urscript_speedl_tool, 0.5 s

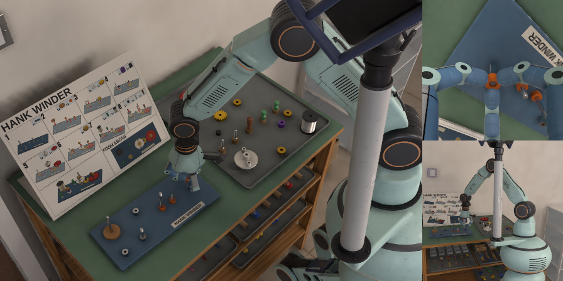R -60 1113 802, 1 100 0, -61 0 -79, 12, tips 0 -14 132, 13 6 132, -12 6 132. Base. Camera 1162, 0 76 65, 100 0 0

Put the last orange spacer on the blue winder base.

speedl(in_tool([0.000, 0.000, 0.028, 0.00, 0.00, 0.00]), a=5)
rq_move(255)
set_thumb([0.000, 0.000, 0.000])
set_index([0.000, 0.000, 0.000])
set_middle([0.000, 0.000, 0.000])
set_base([0.000, 0.000, 0.000])
